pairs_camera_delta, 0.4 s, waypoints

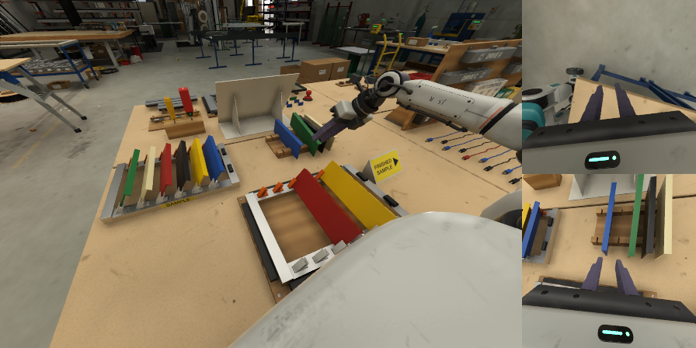R 221 -136 657, -43 35 84, 89 -1 46, 31. L -470 246 206, 0 73 68, -74 -46 50, 29. Base. Head -34 43. Camera 488, 0 -73 -68

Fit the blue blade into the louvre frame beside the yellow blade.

R: position x=-82 y=-93 z=+108 rotation rx=+4.6 ry=+8.8 rz=-9.0 | L: position x=+0 y=+0 z=+0 | base forward=+0 left=+0 turn_left=+0.0 | head pan=+0.1 tilt=+0.0
